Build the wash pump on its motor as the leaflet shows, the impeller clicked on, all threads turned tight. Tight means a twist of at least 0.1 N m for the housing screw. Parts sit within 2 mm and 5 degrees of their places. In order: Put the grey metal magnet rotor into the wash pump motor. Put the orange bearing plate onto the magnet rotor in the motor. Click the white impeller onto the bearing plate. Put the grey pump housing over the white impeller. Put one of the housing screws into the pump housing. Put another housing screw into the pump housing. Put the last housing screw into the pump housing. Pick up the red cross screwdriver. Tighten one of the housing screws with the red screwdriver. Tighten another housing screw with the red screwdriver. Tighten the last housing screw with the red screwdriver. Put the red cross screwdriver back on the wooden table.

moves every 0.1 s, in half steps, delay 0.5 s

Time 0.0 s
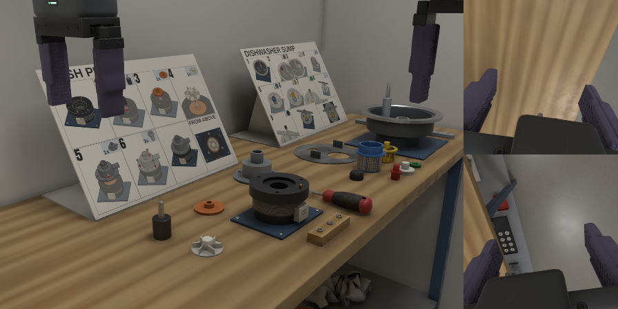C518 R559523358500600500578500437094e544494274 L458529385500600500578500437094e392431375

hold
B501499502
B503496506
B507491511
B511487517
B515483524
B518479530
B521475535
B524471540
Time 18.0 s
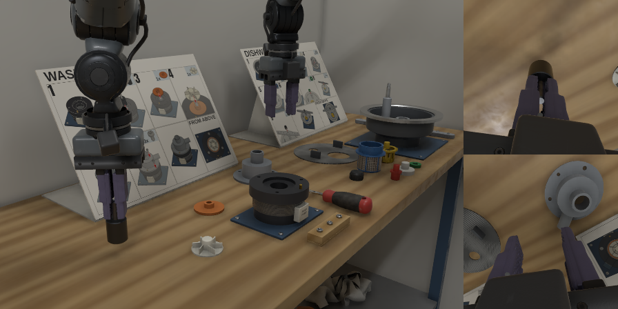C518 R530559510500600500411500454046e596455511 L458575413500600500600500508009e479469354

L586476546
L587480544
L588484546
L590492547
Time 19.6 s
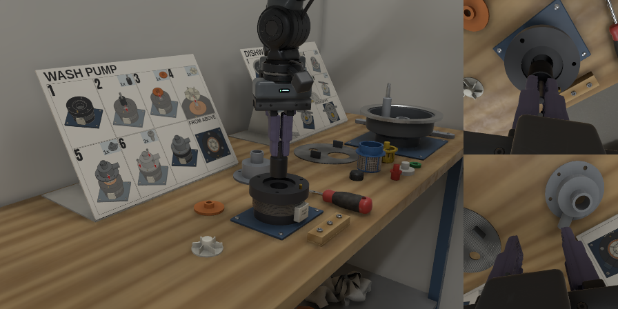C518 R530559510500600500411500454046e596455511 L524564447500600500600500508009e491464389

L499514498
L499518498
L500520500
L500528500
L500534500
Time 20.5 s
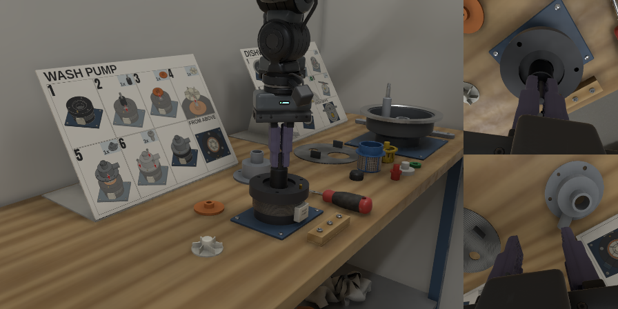C518 R530559510500600500411500454046e596455511 L524568447500600500600500508009e491467390

L500506500
hold
hold
L500500500
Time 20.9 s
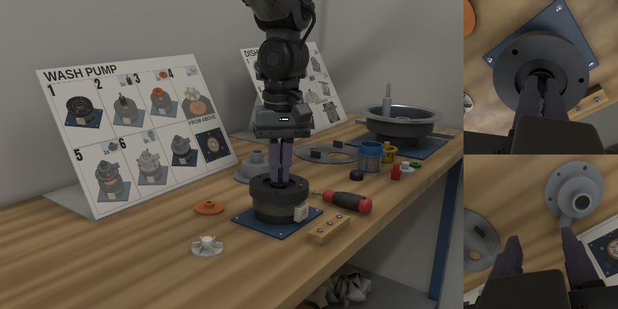C518 R530559510500600500411500454046e596455511 L524576447500600500600500508009e491473391

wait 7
L500500500500500500521
hold
hold
hold
hold
hold
L500494500
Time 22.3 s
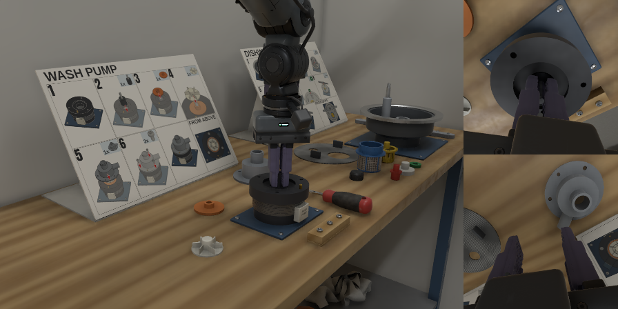C518 R530559510500600500411500454046e596455511 L524577447500600500600500508009e491473391

L500476500
L498458501
L492452502
L484458502
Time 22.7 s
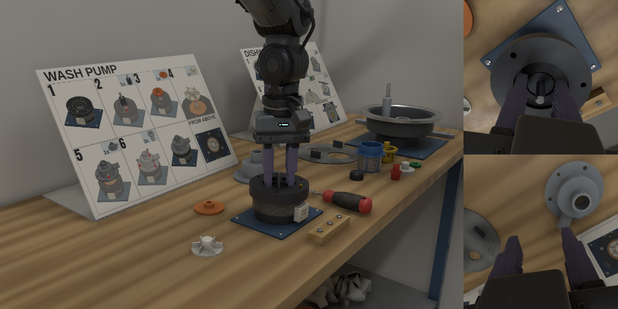C518 R530559510500600500411500454046e596455511 L524577447500600500600500508030e491473391

L465474510
L444490516
L426504519e499492496
L417516522
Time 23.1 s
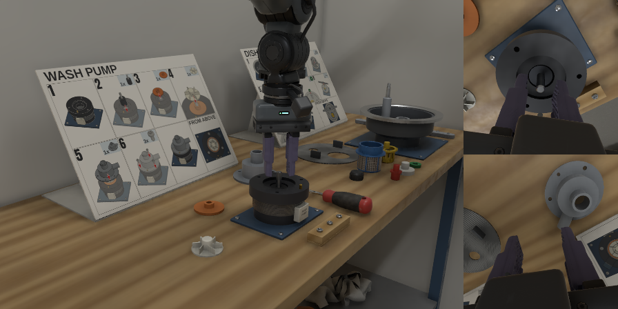C518 R530559510500600500411500454046e596455511 L523570447500600500600500508030e491469389

L415528524
L421540520
L435556519
L448566515
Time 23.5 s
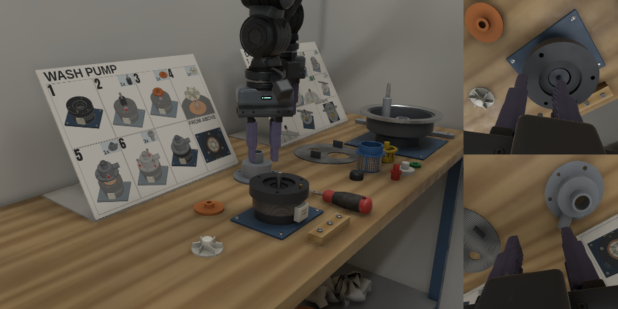C518 R530559510500600500411500454046e596455511 L514566450500600500600500508030e490467388

L473562508
L492548502
L500526500
hold
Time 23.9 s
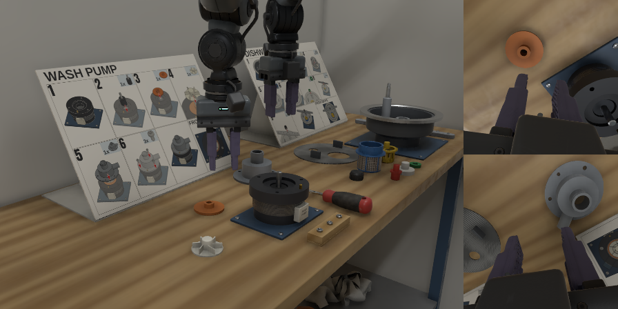C518 R530559510500600500411500454046e596455511 L494575455500600500600500508030e491472390

hold
hold
L500508500
L498518501
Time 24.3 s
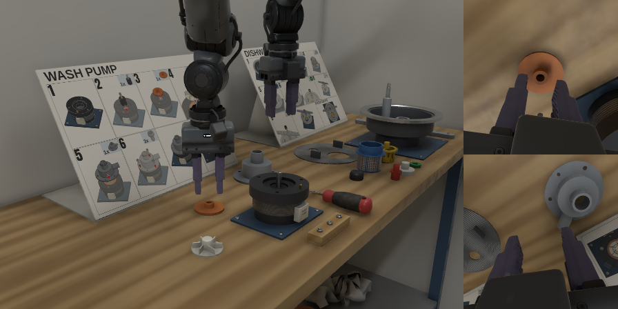C518 R530559510500600500411500454046e596455511 L491585456500600500600500508030e493478392

L499528502e509512510
L501530502
L500524500
L499516498
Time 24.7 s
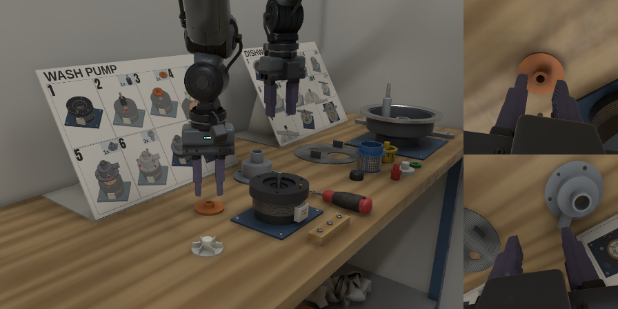C518 R530559510500600500411500454046e596455511 L491586456500600500600500508030e493479392

hold
hold
L500502500500500500470
hold
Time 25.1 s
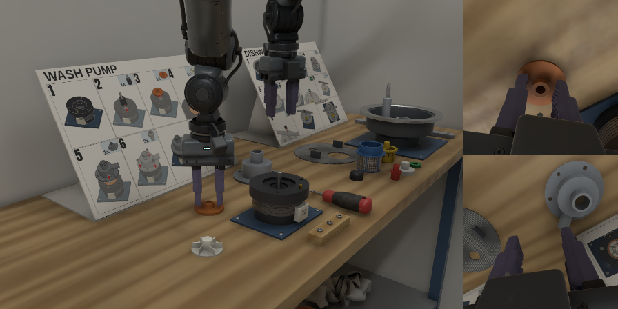C518 R530559510500600500411500454046e596455511 L491592456500600500600500508030e494481394

hold
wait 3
L502498499
L502480499
L504456499
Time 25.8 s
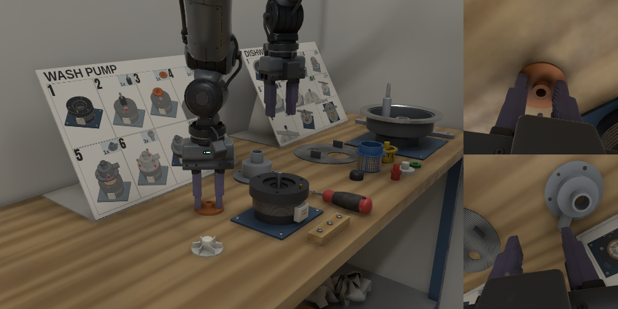C518 R530559510500600500411500454046e596455511 L491593456500600500600500508025e495482394

L517430495
L535416490e481444478
L554418487e484444482
Re500498500 L570430482e491456484
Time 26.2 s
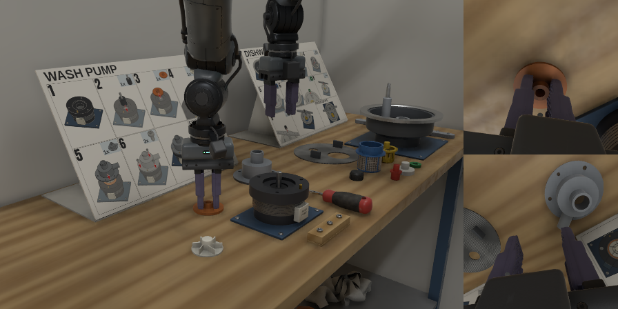C518 R530559510500600500411500454046e596455511 L491593456500600500600500508019e495482394

L583444478e495470489
L587458477e499478496
L583476477e503490503
L574490481e505496509
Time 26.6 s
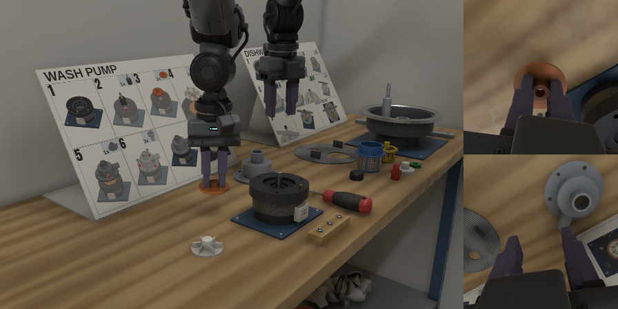C518 R530559510500600500411500454046e596455511 L495579455500600500600500508019e491473390

L551506488e508508512
L527520492
L513520494
L504512499
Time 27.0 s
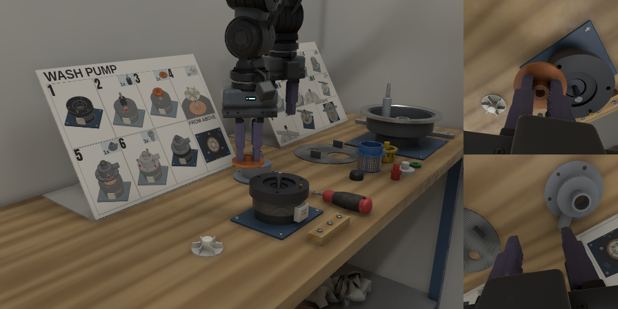C518 R530559510500600500411500454046e596455511 L514565450500600500600500508019e490466388

hold
L498502501
hold
hold
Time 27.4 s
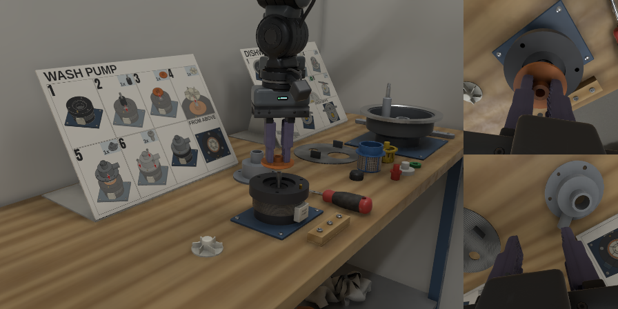C518 R530559510500600500411500454046e596455511 L523567447500600500600500508019e491467389

L501502502
L501506502
L500510500
L500512500
L500518500
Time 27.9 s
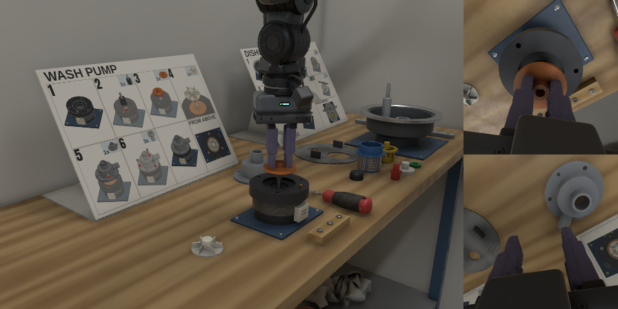C518 R530559510500600500411500454046e596455511 L524569447500600500600500508019e491468390

L500522500
L500522500
L500520500
L500516500
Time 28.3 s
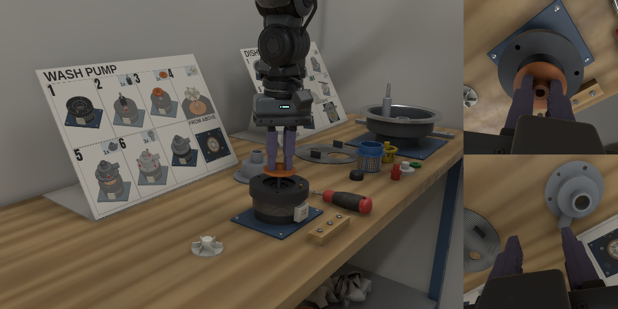C518 R530559510500600500411500454046e596455511 L524570447500600500600500508019e491469390

L500512500
L500508500
hold
L500502500
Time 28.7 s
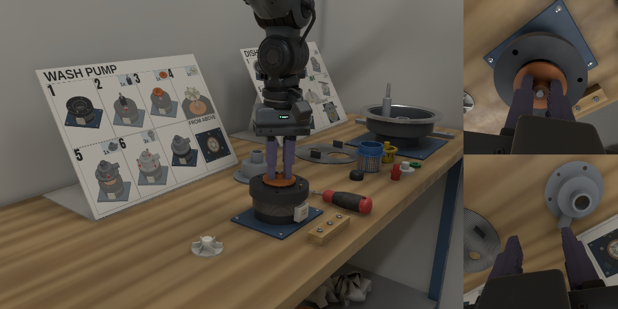C518 R530559510500600500411500454046e596455511 L524575447500600500600500508019e491473391

hold
L500502500500500500515
hold
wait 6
L500498500
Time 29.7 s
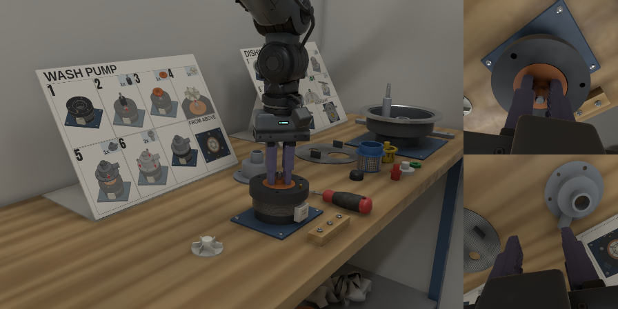C518 R530559510500600500411500454046e596455511 L523577447500600500600500508019e491474391

L500476500
L499452498
L489446491e491458484
L480454481e484462471
L460472461e476474453
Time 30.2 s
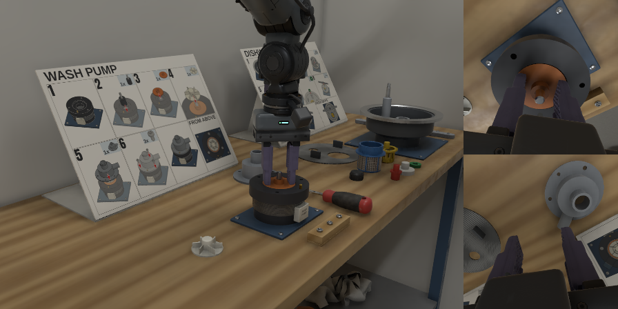C518 R530559510500600500411500454046e596455511 L524577448500600500600500508034e492474391

L441488444e468488430
L428504431e466494418
L428514429
L428524431
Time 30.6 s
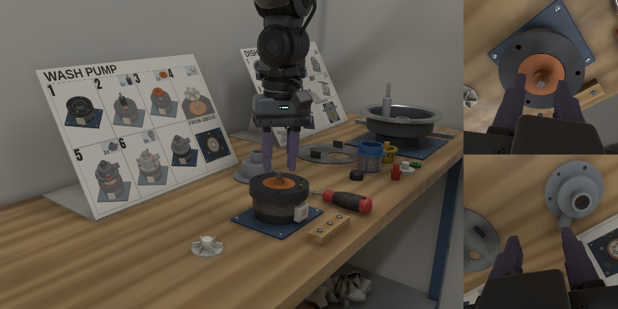C518 R530559510500600500411500454046e596455511 L523569447500600500600500508034e490468389

L431538434
L439554440
L449564452
L470562469e498524484
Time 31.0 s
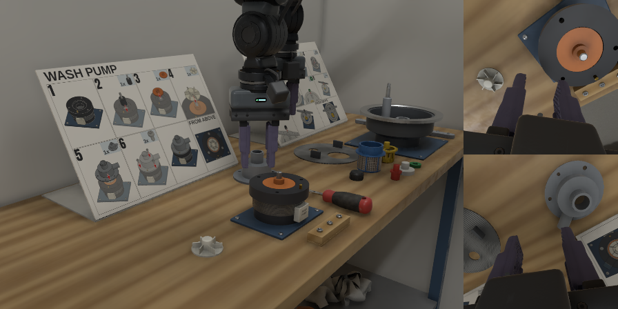C518 R530559510500600500411500454046e596455511 L511565435500600500600500508034e484465375

L488550489e501522502
L498530499e501518504
Le501506502
hold
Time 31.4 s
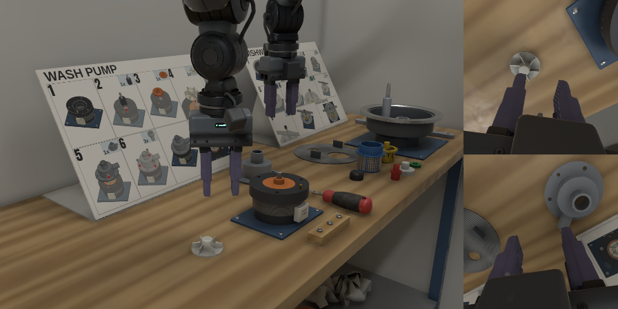C518 R530559510500600500411500454046e596455511 L496573421500600500600500508034e480468359

hold
L501508502
L499516502
L499526502
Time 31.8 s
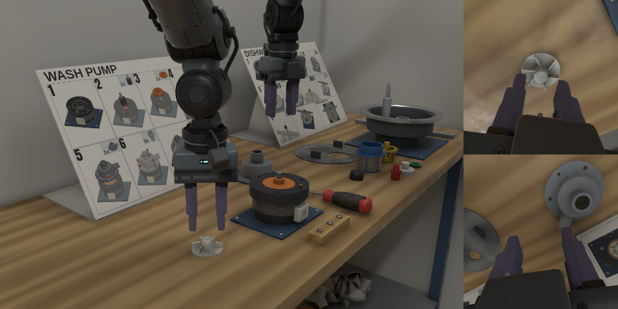C518 R530559510500600500411500454046e596455511 L492584417500600500600500507034e480474357

L500528500
L500524500
L500514500
hold
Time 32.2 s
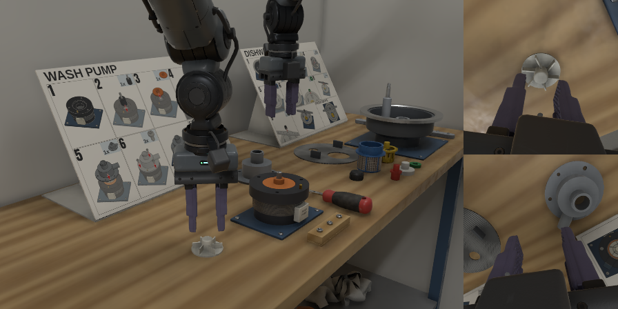C518 R530559510500600500411500454046e596455511 L492585417500600500600500508034e480474358

L500502500
hold
hold
L500500500500500500466
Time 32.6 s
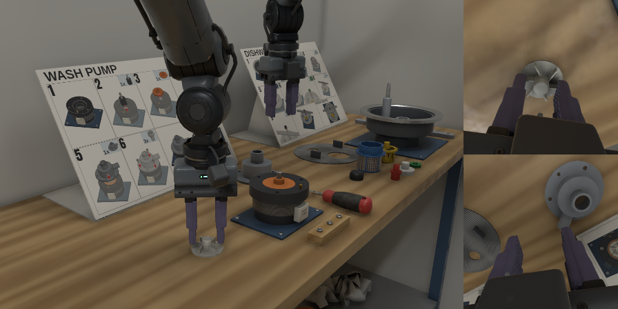C518 R530559510500600500411500454046e596455511 L492591417500600500600500508034e480478359

hold
hold
hold
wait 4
L500496500
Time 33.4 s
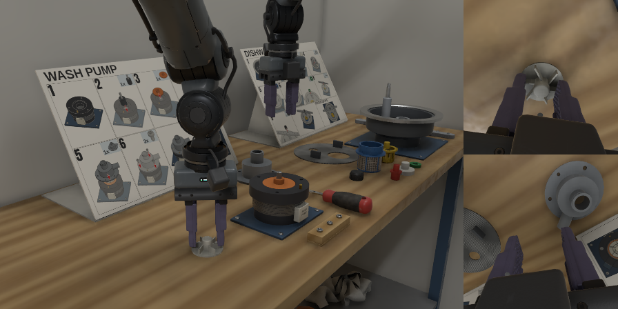C518 R530559510500600500411500454046e596455511 L492591417500600500600500508034e480478359

L500480500
L503458503
L514436513e498464501
L526424526e500454515
L538424539
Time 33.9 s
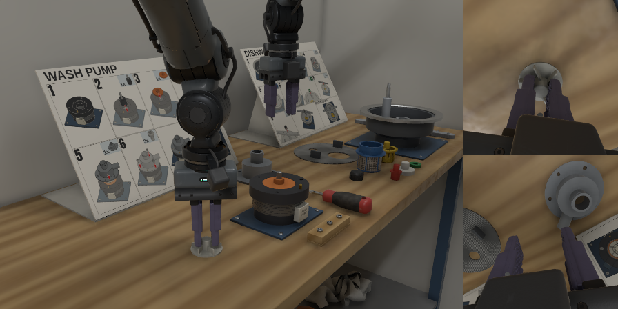C518 R530559510500600500411500454046e596455511 L492591417500600500600500508016e480478359

L550434546
L559448554
L563458559
L566468563e523484573
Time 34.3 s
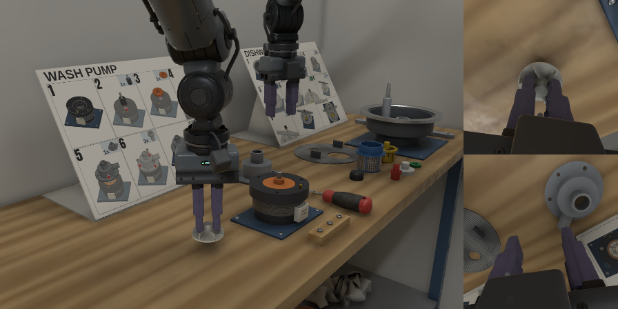C518 R530559510500600500411500454046e596455511 L494580419500600500600500508016e480470359

L566476564e528488575
L563488559e531498572
L556500551
L538512537
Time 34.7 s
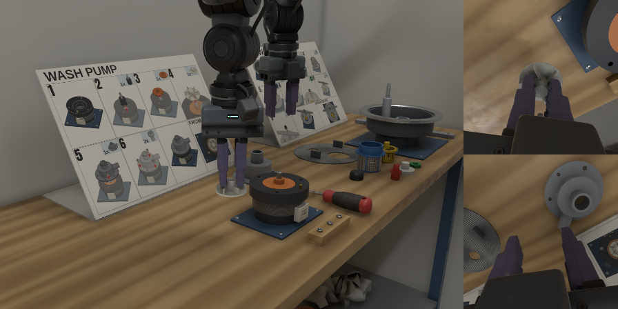C518 R530559510500600500411500454046e596455511 L504568428500600500600500508016e481466367

L521522521
L508520508
L502514501
hold
